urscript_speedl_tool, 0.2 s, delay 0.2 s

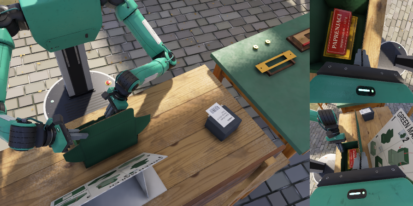R -201 881 458, 69 62 37, 51 -5 -86, 2. L -153 1081 665, -45 86 -25, -51 -1 86, 3. Camera 1935, 4 83 56, 100 -5 0

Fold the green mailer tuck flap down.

speedl(in_tool([-0.003, -0.019, 0.004, -0.47, 0.01, -0.54]), a=5) # right
rq_move(248) # right
speedl(in_tool([-0.001, 0.000, 0.000, 0.00, 0.00, 0.00]), a=5) # left
rq_move(248) # left
